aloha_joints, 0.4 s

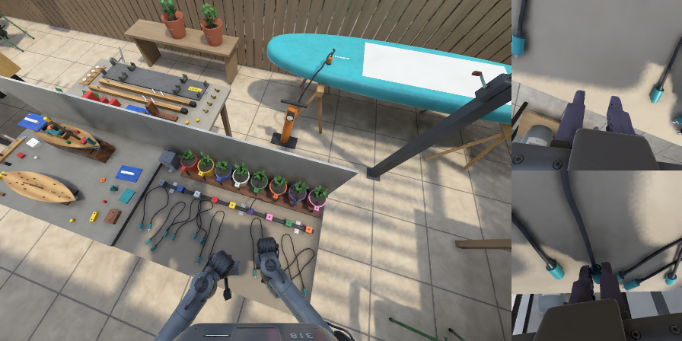R joints -20 -1 -38 88 31 -98 3, 118 -49 34, -49 -3 -87, 6 -100 0, 13. L joints -34 13 -28 114 -8 -87 39, 125 116 84, -19 -1 -98, 0 -100 0, 30. Torso joints 623. Base. Head 0 66. Camera 220 0 953, 41 0 -91, 0 -100 0
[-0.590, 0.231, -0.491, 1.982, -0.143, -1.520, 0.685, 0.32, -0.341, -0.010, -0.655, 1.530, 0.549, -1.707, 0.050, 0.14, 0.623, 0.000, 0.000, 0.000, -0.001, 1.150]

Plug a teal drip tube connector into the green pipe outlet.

[-0.384, 0.201, -0.784, 1.826, -0.073, -1.549, 0.858, 0.32, -0.506, 0.172, -0.569, 1.848, 0.558, -1.594, -0.023, 0.00, 0.623, 0.000, 0.000, 0.000, -0.001, 1.150]
